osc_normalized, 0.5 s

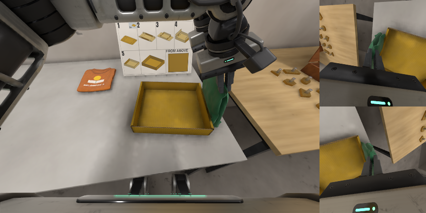R 484 -190 195, -3 -43 -90, -3 -90 43, 7. L 349 -185 195, 2 -42 -91, 3 91 -42, 7. Base. Head 0 52. Camera 116 0 401, 62 0 -78, 0 -100 0

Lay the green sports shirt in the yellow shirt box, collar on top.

[0.006, 0.346, -0.197, 0.000, 0.000, 0.000, 0.91, 0.013, 0.344, -0.200, 0.000, 0.000, 0.000, 0.91, 0.000, 0.000, 0.000, 0.000, 0.000]
